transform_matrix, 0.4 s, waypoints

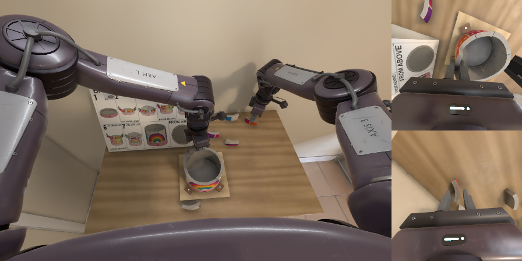R 628 -335 54, 2 3 -100, -86 51 0, 30. L 441 -39 136, 0 0 -100, -97 -24 0, 10. Base. Camera 129 -8 700, 56 -4 -82, -8 -100 0
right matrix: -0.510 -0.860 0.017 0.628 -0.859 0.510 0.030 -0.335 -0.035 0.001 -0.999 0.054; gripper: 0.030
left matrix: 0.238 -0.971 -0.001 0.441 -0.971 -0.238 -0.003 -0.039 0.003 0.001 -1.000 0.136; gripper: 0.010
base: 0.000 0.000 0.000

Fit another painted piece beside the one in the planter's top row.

right matrix: -0.510 -0.860 0.017 0.629 -0.859 0.510 0.031 -0.335 -0.035 0.001 -0.999 0.031; gripper: 0.000
left matrix: 0.238 -0.971 0.001 0.441 -0.971 -0.238 0.005 -0.040 -0.005 -0.002 -1.000 0.132; gripper: 0.030
